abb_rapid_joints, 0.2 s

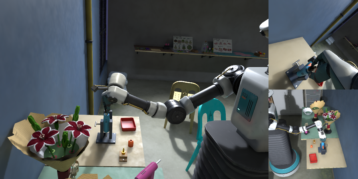R joints 55 -4 61 -37 -99 62, 629 -294 195, 0 1 -100, 33 -94 -1, 9, tips 15 30 124, 15 64 126, 7 43 74, -10 40 66, -22 39 60. Torso joints 349. Base. Camera 602 582 697, -12 -91 -39, -99 10 7
MoveAbsJ [55.1,-3.6,60.9,-37.4,-99.1,62.3], vmax, fine, tool0;
g_MoveTo 9.0;
Set_thumb [14.9,29.6,124.3];
Set_index [15.1,63.9,125.6];
Set_middle [6.7,43.2,73.6];
Set_ring [-10.2,40.2,65.8];
Set_little [-21.5,39.3,59.6];
Set_torso [348.7];
Set_base [0.0,0.0,0.0];

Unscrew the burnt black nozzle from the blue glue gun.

MoveAbsJ [59.5,-4.2,51.5,-40.5,-102.8,75.1], vmax, fine, tool0;
g_MoveTo 3.3;
Set_thumb [14.8,33.3,124.3];
Set_index [15.1,60.0,125.5];
Set_middle [6.6,43.5,73.8];
Set_ring [-10.2,40.2,65.5];
Set_little [-20.9,39.3,59.1];
Set_base [0.0,-0.1,0.0];
